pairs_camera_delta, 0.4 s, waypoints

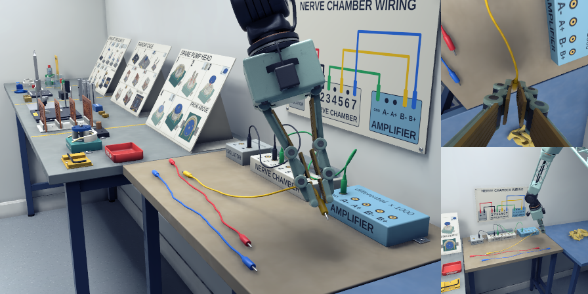R 160 73 822, 28 96 -10, 96 -28 -4, 10. Camera 405, -1 -96 -27

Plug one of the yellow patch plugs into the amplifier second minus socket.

position x=+34 y=-31 z=+9 rotation rx=+22.4 ry=+15.6 rz=-1.1 grip=-10
